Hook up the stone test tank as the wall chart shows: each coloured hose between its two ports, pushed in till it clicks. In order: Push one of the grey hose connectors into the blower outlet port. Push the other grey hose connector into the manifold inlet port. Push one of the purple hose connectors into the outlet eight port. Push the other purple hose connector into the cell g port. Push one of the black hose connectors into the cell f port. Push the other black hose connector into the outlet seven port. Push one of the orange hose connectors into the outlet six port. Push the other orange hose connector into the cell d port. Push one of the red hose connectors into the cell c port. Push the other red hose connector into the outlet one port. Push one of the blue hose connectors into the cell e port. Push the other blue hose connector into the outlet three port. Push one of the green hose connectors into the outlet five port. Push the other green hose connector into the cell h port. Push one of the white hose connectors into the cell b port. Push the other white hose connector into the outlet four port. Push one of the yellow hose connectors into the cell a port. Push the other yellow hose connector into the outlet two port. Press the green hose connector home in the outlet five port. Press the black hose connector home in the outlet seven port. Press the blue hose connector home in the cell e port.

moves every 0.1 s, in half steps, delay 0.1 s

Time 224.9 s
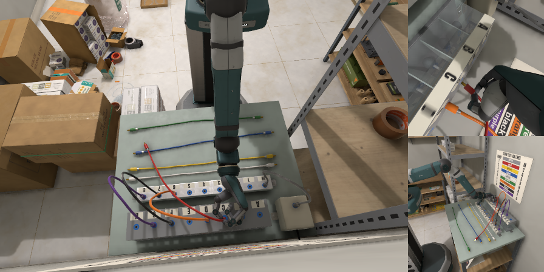C564 R507671261446529421582500443000t518536606i519554608m507545563e508581372

R503510503
Rt501509496i502491495
R501510502t501510495i502490494
Rt502512494i503489493
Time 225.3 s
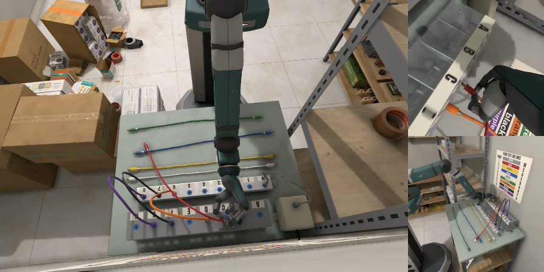C564 R508671262446529421582499443000t517536607i520554609m507545563e508582372

Rt502513493i502488492
Rt502514492i502487491
R501510504
hold
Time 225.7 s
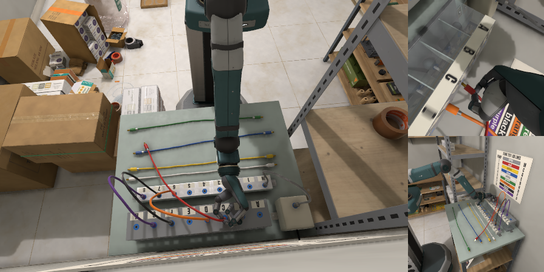C564 R508671262446529421582499443000t517537606i519554608m507545563e508582372

hold
hold
hold
hold
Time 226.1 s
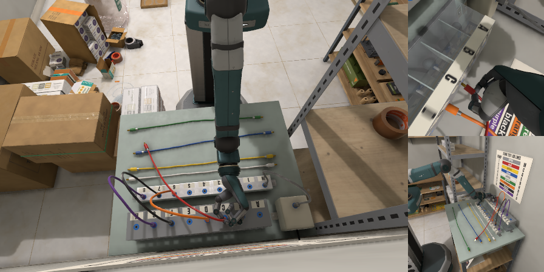C564 R508671262446529421582499443000t517537606i519554608m507545563e508582372

hold
R499500502
R498492501
R498492501
Rt502511494i502488493
R500498500t501507496i501492495
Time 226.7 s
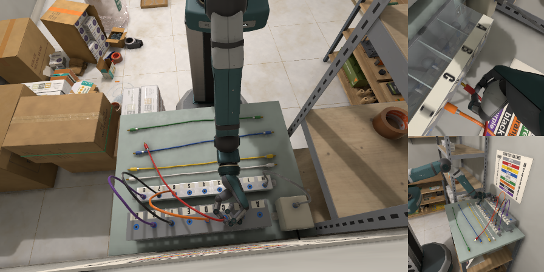C564 R507670262446529421582500443000t517537606i519554608m507545563e508580372

Rt501506497i501493496
hold
hold
hold
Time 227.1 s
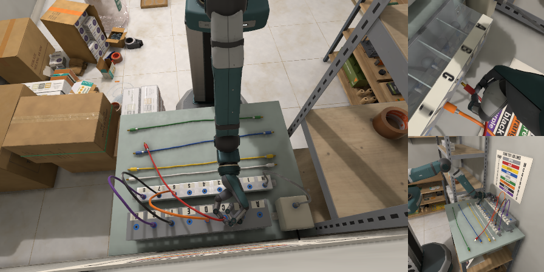C564 R507670262446529421582500443000t517536606i519554608m507545563e508580372

R501506502
R502512501
R502514501
R502510501
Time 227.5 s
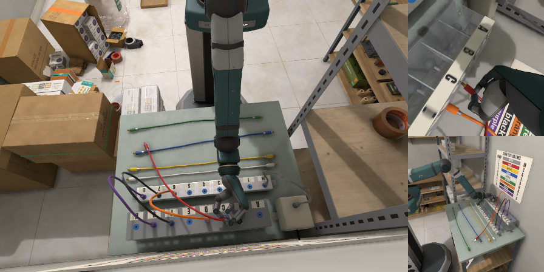C564 R508671262446529421582500443000t517536606i519554608m507545563e508581372

hold
Rt501508496i501492495
Rt502510495i502491494
Rt502511495i502490494
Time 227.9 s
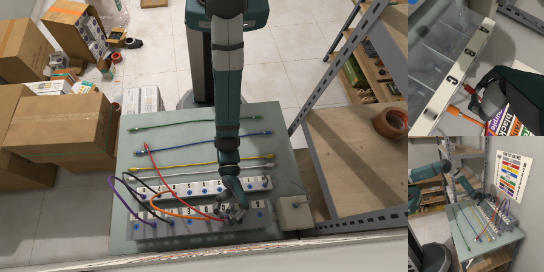C564 R508672262446529421582499443000t517536606i519554608m507545563e508582371

Rt502512494i503489493
Rt502513493i502487492
Rt502513492
hold
hold
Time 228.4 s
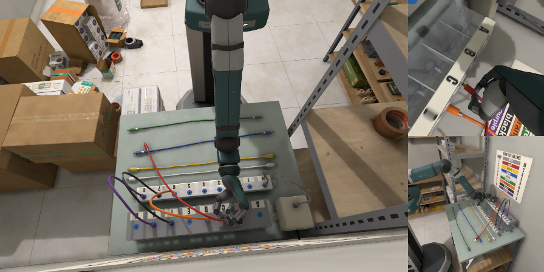C564 R508672262446529421582499443000t517537606i519554608m507545563e508582372

hold
R502506506
R505506511
R508506512502498501500
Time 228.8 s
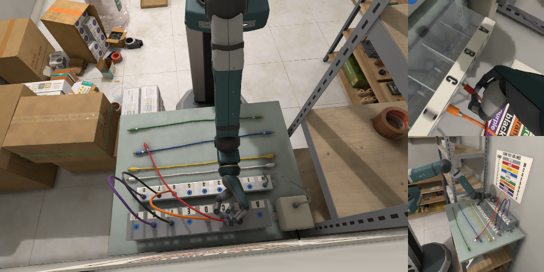C564 R508672262446529421582499443000t517537606i519554608m507545563e508582372

R505508511
R503512510
R502516506
R501520504500500500500
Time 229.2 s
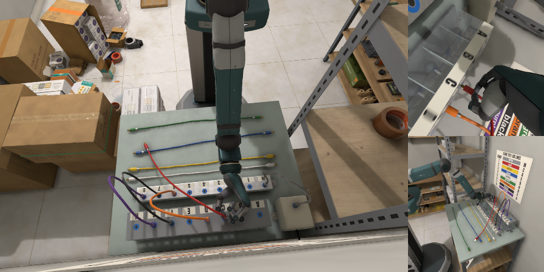C564 R509672264446529421583500444000t517537606i519554609m507545563e509581372

R500522506
R500524508
R500526506
R498528507
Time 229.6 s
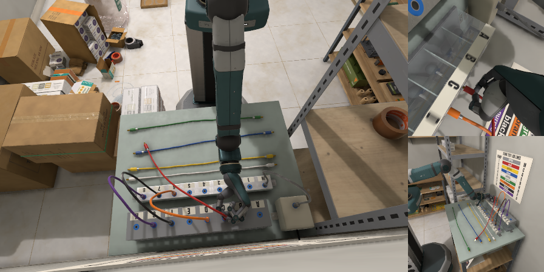C564 R510673264447528420583499444000t516538605i519554609m507545563e509583371

R498528507
R497522505
hold
hold
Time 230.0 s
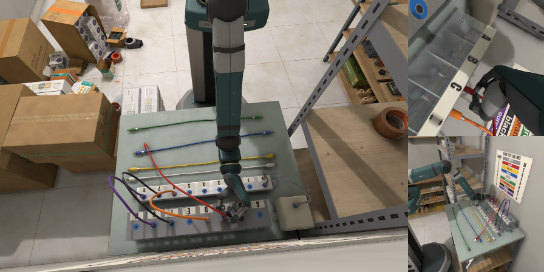C564 R509674264447528420583499444000t516538605i519554609m507545563e509583371

hold
hold
R499516504t503511494i502488491m500500501
R499510504t503504498i501496495m500499505
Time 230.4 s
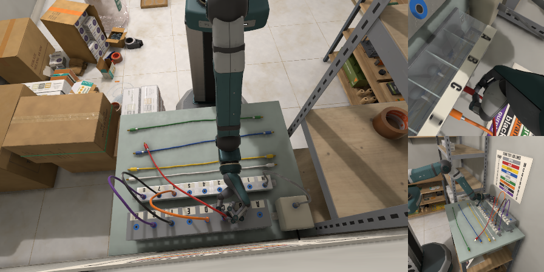C564 R509674264447528420583499444000t516538605i519554609m507545563e509583371

R499504502t502497500i499505498m500499509
R499498502t502494502i499508499m500501508
Rt502493502i498508500m500500506
R496498501t502495501i499505500m500500502
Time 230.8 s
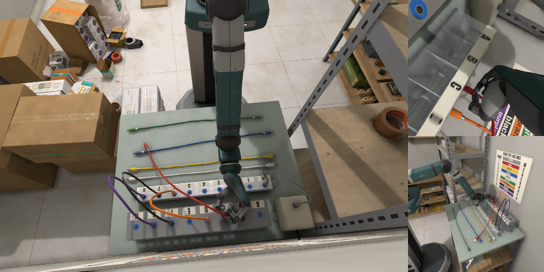C564 R509674264447529421583500444001t517535606i519559607m507544571e509582372

Rt501498500i500501500m500500502
Rt500500499m500500501
Rt499501500
hold
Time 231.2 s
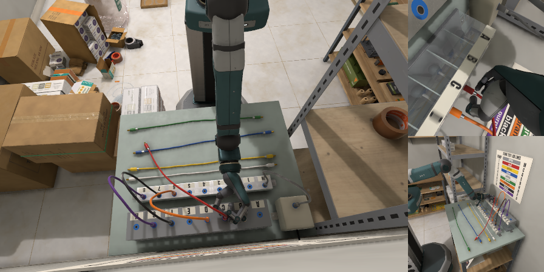C564 R509673264446529421583500444008t518531606i518563608m507544574e509582372

hold
hold
hold
R507494517t500497500i499502500
R512488534500498500500
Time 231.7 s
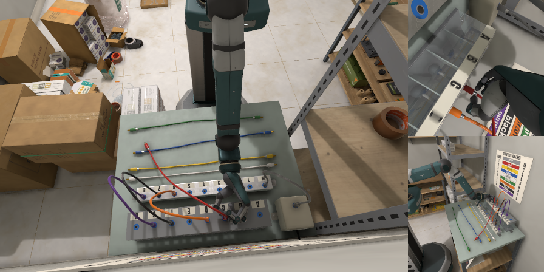C564 R509673265446529421583500444007t517531607i518563608m507544574e509581372

R506482548t500498500
R493482556
R484482561
R484484565502502499500
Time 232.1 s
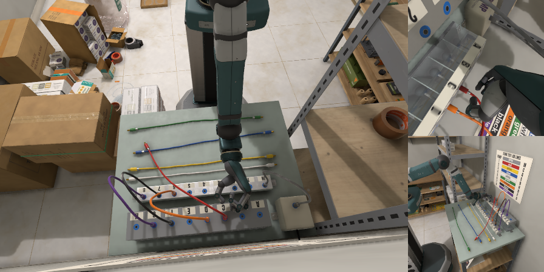C564 R510670275447529420583500445010t517529606i517565608m507544574e509572375

R485488571
R489490576502500501500
R489490578504500501500
R489492578
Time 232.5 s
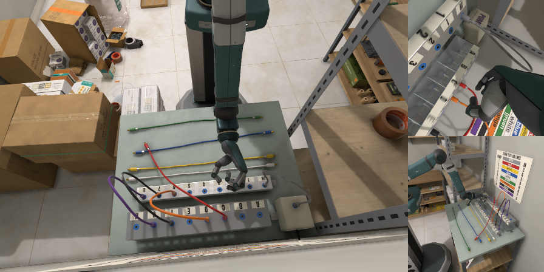C564 R508667289447530421583501444010t517529607i517565608m507544574e509565378

R488494579504502501500
R481494578506504498500
R467496578510510485500
R452500577516520470500
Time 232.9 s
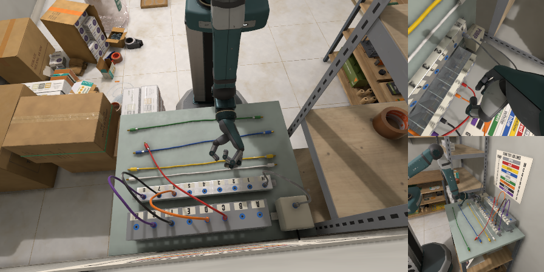C564 R506666306446533422583502444010t517529606i517565608m507544574e508558382

R436506567518528463500
R424510555519534459500
R416514541517538460500
R412514528516540462500
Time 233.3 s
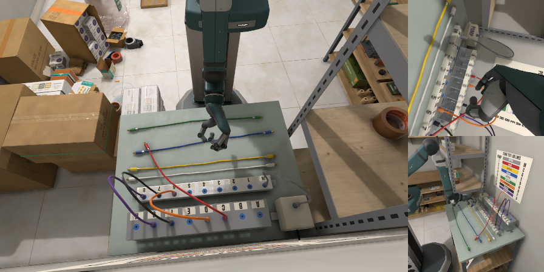C564 R494667321445556438570490429010t517529606i517565608m507544574e501550387

R416514520515540460500
R425510514514540461500
R430510510512540461500
R428510509512542461500
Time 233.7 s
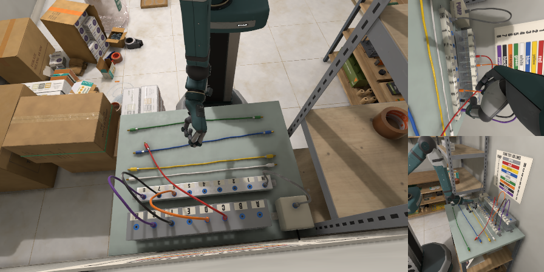C564 R478671327450577461542482411010t517529606i517565608m507544574e492547391

R423510508510542462500
R421512508508544464500
R421512506506544465500
R421512506506546465500
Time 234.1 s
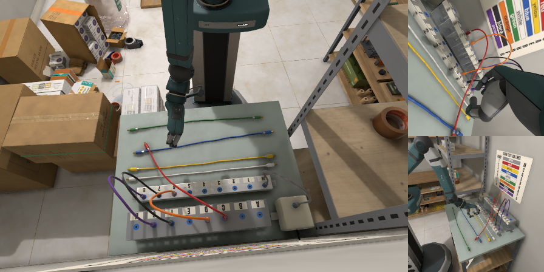C564 R463674330465592480507481402010t517529606i517565608m507544574e484546394

R424514505506546465500
R431516506504546465500
R441518505504544465500
R448524507504542470500
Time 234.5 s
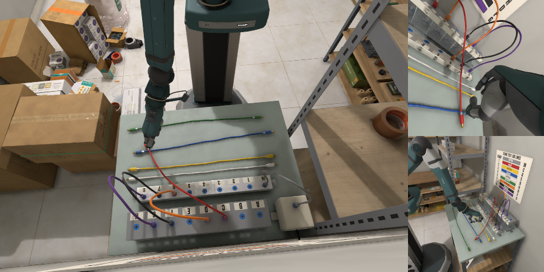C564 R449678331487599492469488406010t517529606i517565608m507544574e476548395

R450538506501530481500
R454556505500516494500
R466568504
R482570503501502502500
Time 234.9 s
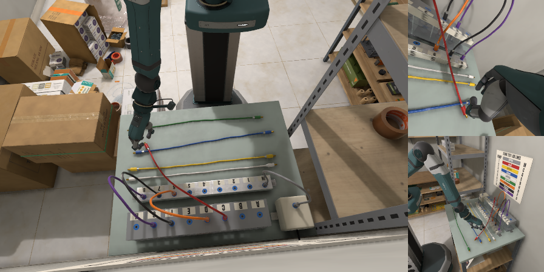C564 R438688332501600495447497415010t517529606i517565608m507544574e467558392

R492546502
hold
hold
hold
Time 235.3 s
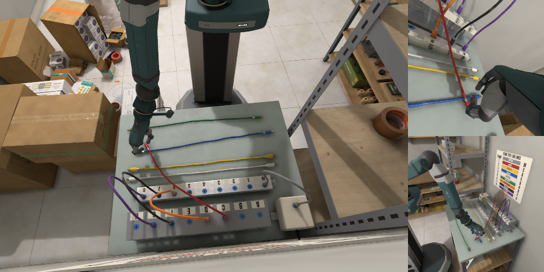C564 R437696332500600495447496415010t517529606i517565608m507544574e465562389

hold
R500516500
R502532501499502498500
R502536499
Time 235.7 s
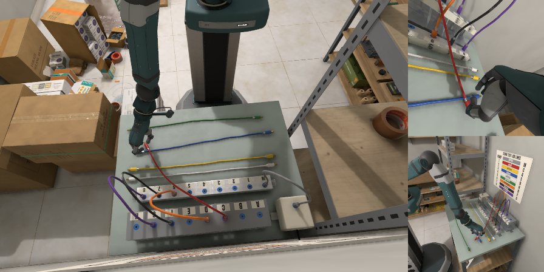C564 R437697332500600495447496415010t517529606i517565608m507544574e465563389

R500530500
R501526502
R501524502
R500514500
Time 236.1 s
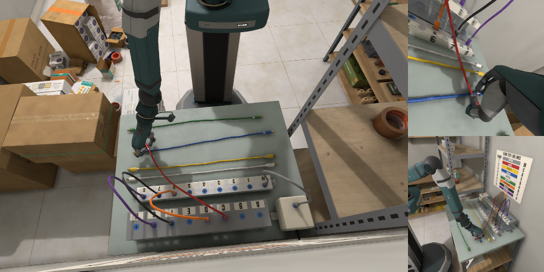C564 R437704333501600495446496416010t517529606i517565608m507544574e463569387

R500506500
hold
hold
Rt501505500i501495500
hold
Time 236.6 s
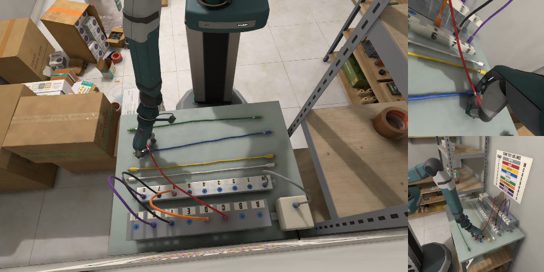C564 R437706333501600495446496416010t517529606i517565608m507544574e463571386

Rt500504500i501495500
Rt500502500i501495500
Ri500495500
Rt500499500i500494500
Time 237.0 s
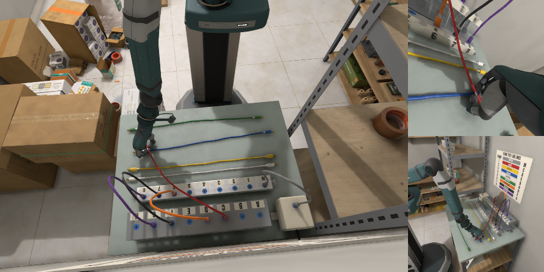C564 R437706333501600495446496416003t518534607i519559608m507544574e463571386

Rt500497500i501494500
Ri501494499
Ri501494499
Rt500501500i500497499
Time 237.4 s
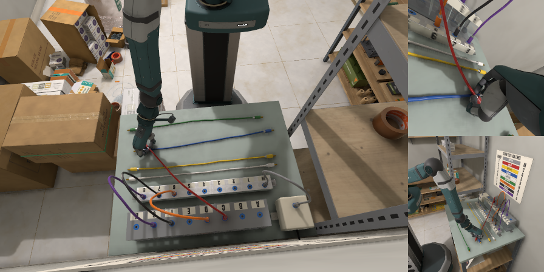C564 R437706333501600495446496416002t518531607i519552608m507544574e463571386

Rt500505498i500496497m500500499
Rt500508497i501494496m500500497
hold
Rt501507497i502493496m500500497
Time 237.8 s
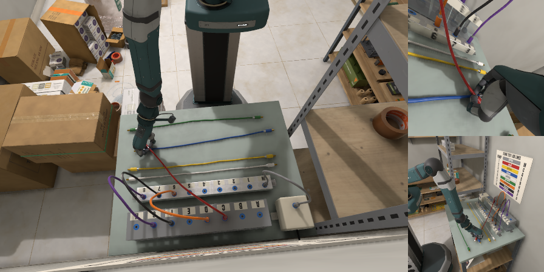C564 R437706333501600495446496416000t518533607i519551608m507544573e463571386

Ri502492495m500500497
Rt501507497m500500497
Rt500508496m500500497
Rt501508496i501492494m500500497
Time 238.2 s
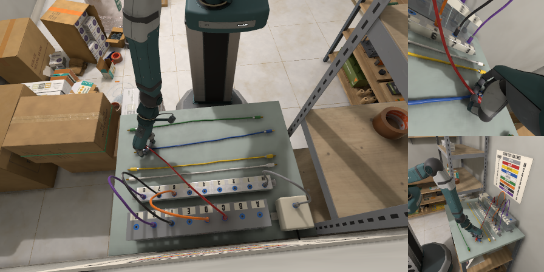C564 R437706333501600495446496416000t517534607i519551609m507544568e463571386

Ri502491494m500500497
Rt501509496m500500497
Rt501509495m500500497
Rm500501498
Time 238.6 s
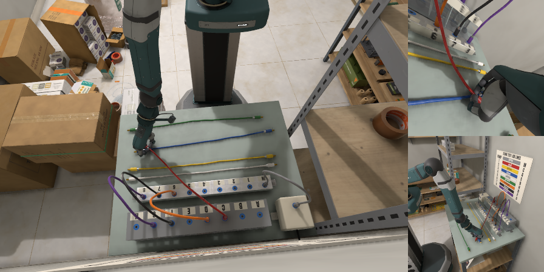C564 R437706333501600495446496416000t517534607i519551608m507544565e463571386

Rt501510495i502490494
R500496500
R500478500
R502460499t501511494i502490493
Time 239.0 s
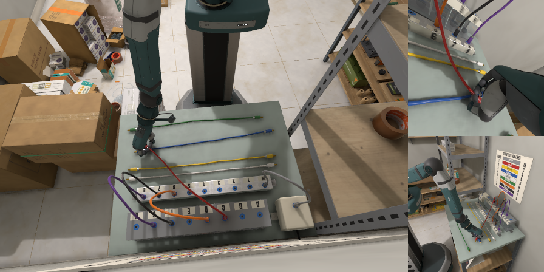C564 R437705333501600495446496416000t517534607i519551608m507545563e463571386

R510452499498500499500i502489493
R522448496493504498500
R545440491483508492500t501512494i502489492
R568436489477512486500
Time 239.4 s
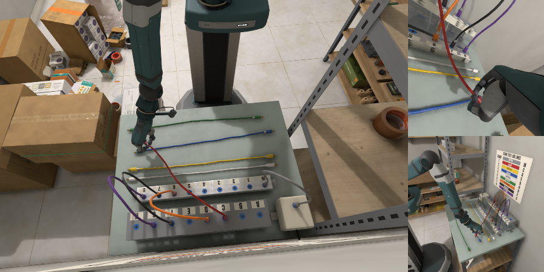C564 R440694332502600491444494417000t517534607i519551608m507545563e466563389

R582444489475512484500t502513493i503488491
R590456488474508483500t502514493i503487491
R599470490473508479500t502514492
R604482493472508475500
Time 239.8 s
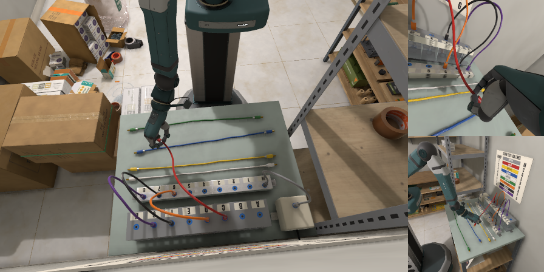C564 R458683329512595472437485424000t517534607i519551608m507545563e475554391

R608494493471506473500
R610502493471504471500
R610508493473502470500
R610508493474500468500
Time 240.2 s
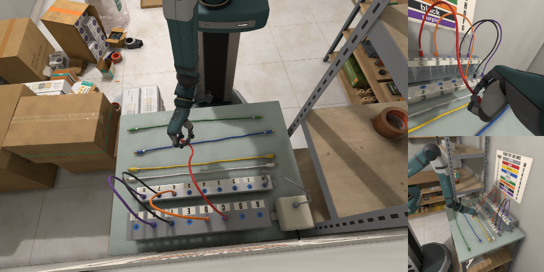C564 R481681326528583452430483430000t517535607i519551608m507545563e485556386

R610508491475498466500
R607508490477498463500
R606508486479496462500
R607506481479494462500
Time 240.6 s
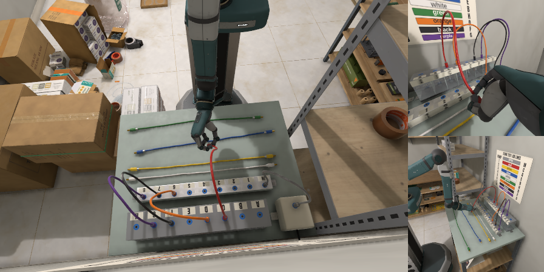C564 R506682323550561438427490432000t517535607i519551608m507545563e499567377

R606506471482492466500
R599508461486490467500
R585508448489494470500
R569508438490496474500
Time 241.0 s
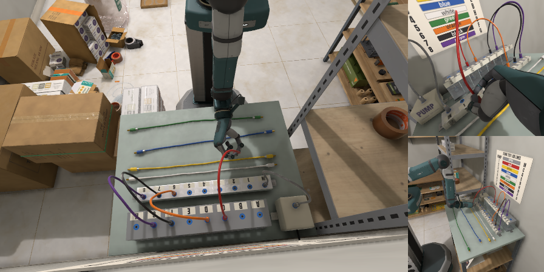C564 R525683316564542436430499429000t517535607i519551608m507545563e509575374

R550510435491496484500
R534510438492496494500
R523512437
R517512437496498501500
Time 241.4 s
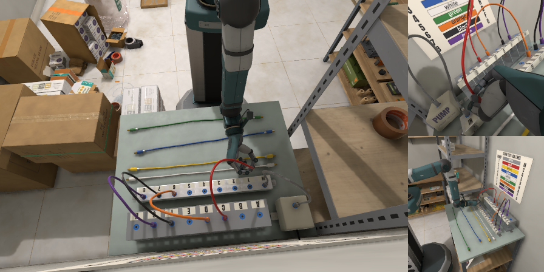C564 R536684303570530436432501427000t517535607i519551608m507545563e515583372

R513514444
R509514458498500501500
R502508477
hold
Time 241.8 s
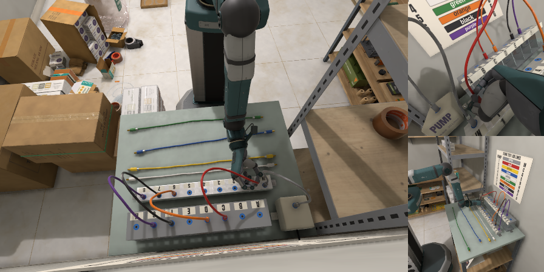C564 R539687292571529436433500426000t517535607i519551608m507545563e517589371

hold
hold
hold
hold
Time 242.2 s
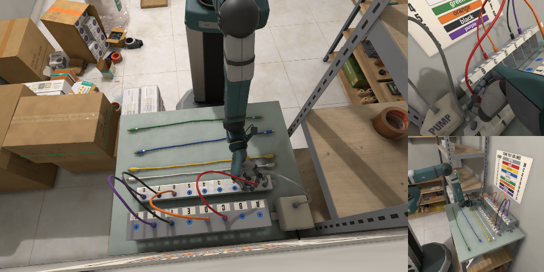C564 R538687292571529435433500426000t517535607i519551608m507545563e516590371

hold
hold
R491510496500502500500
R481516493500504500500
R484512494
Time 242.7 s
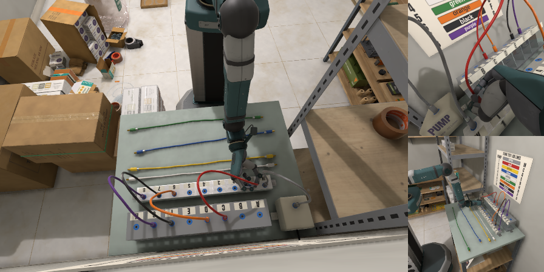C564 R538688291570529435432500427000t517535607i519551608m507545563e516591371

hold
R500500500
hold
hold
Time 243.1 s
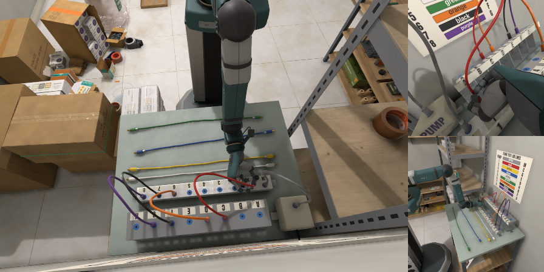C564 R536690291569529434431500427000t517535607i519551608m507545563e515592370

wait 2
R500506500
R500512500
R501514502
R499510502
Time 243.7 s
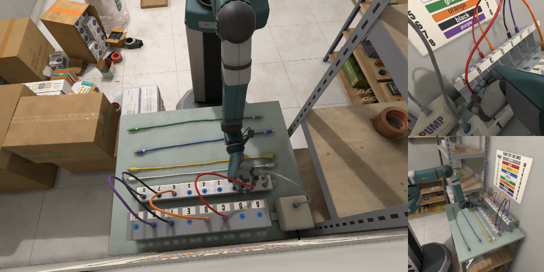C564 R536691291569529434431500427000t517535607i519551608m507545563e515594370

R499508502
hold
hold
hold
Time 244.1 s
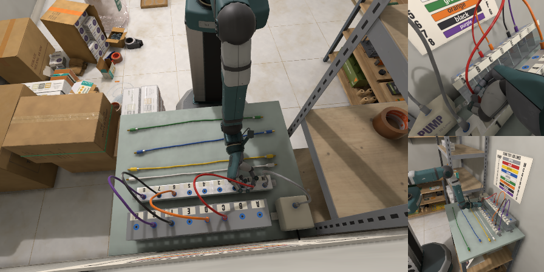C564 R536691291569529434431500427000t518535606i519551608m507545563e515594370

hold
R500506506
R498506509
R497508511
R497508511
